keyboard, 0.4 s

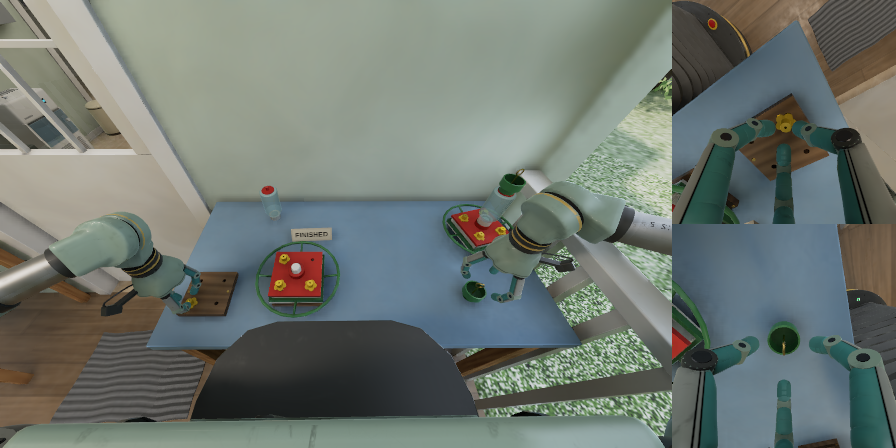R 363 504 263, 0 100 0, -77 0 -63, 65, tips 0 -40 147, 35 20 147, -35 20 147. L -372 543 235, 1 100 -1, -100 1 4, 24, tips 0 20 146, 17 -10 146, -18 -10 147. Base. Camera 598, 0 75 66, 100 0 0

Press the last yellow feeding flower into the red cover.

L> d1 x1
